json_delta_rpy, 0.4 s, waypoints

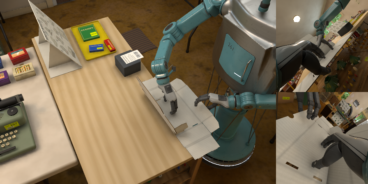R 462 -44 777, 0 0 -100, 6 100 0, 70, tips 15 4 125, 21 90 125, 4 88 125. L 328 43 797, 54 -35 -77, -64 42 -64, 51, tips 15 -12 124, 21 -77 125, 4 -78 126. Base. Camera 994 656 1899, -29 -58 -76, -89 45 -1

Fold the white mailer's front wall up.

{"right": {"position": {"x": -1.7, "y": -1.7, "z": -8.4}, "rotation": {"roll": -0.3, "pitch": 0.3, "yaw": 0.1}, "thumb": {"thumb_x": -0.3, "thumb_y": -0.4, "thumb_z": 0.1}, "index": {"index_x": 0.0, "index_y": -1.0, "index_z": 0.0}, "middle": {"middle_x": 0.2, "middle_y": 2.1, "middle_z": 0.8}}, "left": {"position": {"x": 60.0, "y": 1.9, "z": 45.7}, "rotation": {"roll": -0.1, "pitch": -0.1, "yaw": 0.0}, "grip": 0.39, "thumb": {"thumb_x": -0.1, "thumb_y": -6.9, "thumb_z": 0.2}, "index": {"index_x": 0.2, "index_y": -0.3, "index_z": 0.0}, "middle": {"middle_x": 0.1, "middle_y": -0.6, "middle_z": -0.5}}, "base": {"forward": 0.1, "left": 0.0, "turn_left": 0.0}}
